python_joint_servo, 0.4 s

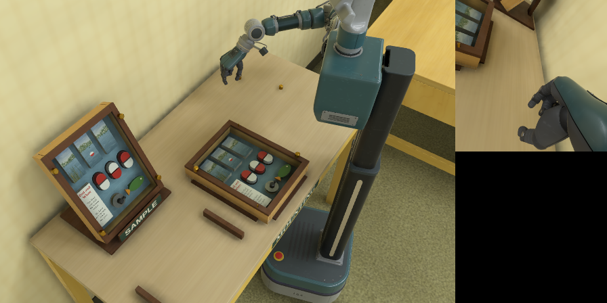R joints 10 67 -24 110 78 -50 -23, 458 -259 116, 1 1 -100, 71 71 2, 21, tips 15 22 125, 16 72 126, 6 43 74, -10 40 66, -22 39 59. Torso joints 776. Base. Camera 100 1062 1326, 17 -61 -77, -96 -27 0
arm.servo_j([0.168, 1.177, -0.423, 1.924, 1.360, -0.867, -0.394])
arm.gripper.move(0.021)
arm.move_thumb(0.015, 0.022, 0.125)
arm.move_index(0.016, 0.072, 0.126)
arm.move_middle(0.006, 0.043, 0.074)
arm.move_ring(-0.010, 0.040, 0.066)
arm.move_little(-0.022, 0.039, 0.059)
torso.move(0.776)
base.move(0.000, 0.000, 0.000)

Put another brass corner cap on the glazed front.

arm.servo_j([0.087, 1.242, -0.321, 1.607, 1.757, -0.914, -0.950])
arm.move_index(0.015, 0.072, 0.126)
arm.move_little(-0.021, 0.040, 0.060)
